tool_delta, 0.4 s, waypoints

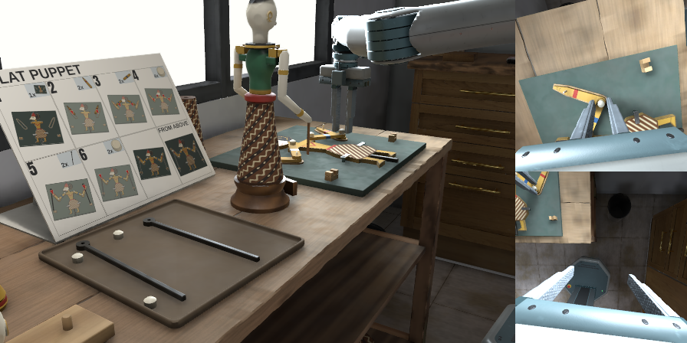R 654 79 1447, 0 100 0, 65 0 76, 128. L 232 316 1365, 0 100 0, 80 0 -60, 28. Base. Camera 365, 0 31 95, 100 0 0

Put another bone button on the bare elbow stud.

R500500500 L499501489500500500500 B500500500
